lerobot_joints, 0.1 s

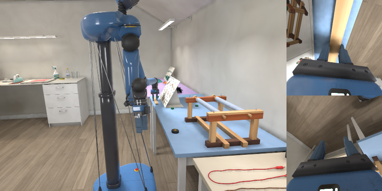R joints 83 -6 129 0 -111 -57, 121 -549 995, 3 -22 -98, 44 88 -18, 60. L joints 59 23 63 0 -86 31, 330 636 833, 0 0 -100, -100 -1 0, 32. Torso joints 770. Base. Camera 87 -1409 1371, 5 97 -23, 100 -6 -3
{"right_j1.pos": 83.0, "right_j2.pos": -5.5, "right_j3.pos": 128.9, "right_j4.pos": 0.0, "right_j5.pos": -110.8, "right_j6.pos": -57.3, "right_grip.pos": 64, "left_j1.pos": 59.2, "left_j2.pos": 22.9, "left_j3.pos": 63.4, "left_j4.pos": -0.1, "left_j5.pos": -86.3, "left_j6.pos": 31.1, "left_grip.pos": 34, "t1.pos": 769.7, "forward.pos": 0.0, "left.pos": 0.0, "turn_left.pos": 0.0}

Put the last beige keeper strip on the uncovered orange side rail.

{"right_j1.pos": 83.0, "right_j2.pos": -5.5, "right_j3.pos": 128.9, "right_j4.pos": 0.0, "right_j5.pos": -110.8, "right_j6.pos": -57.3, "right_grip.pos": 64, "left_j1.pos": 59.2, "left_j2.pos": 22.9, "left_j3.pos": 63.6, "left_j4.pos": -0.1, "left_j5.pos": -86.5, "left_j6.pos": 31.1, "left_grip.pos": 0, "t1.pos": 769.7, "forward.pos": 0.1, "left.pos": 0.0, "turn_left.pos": 0.0}
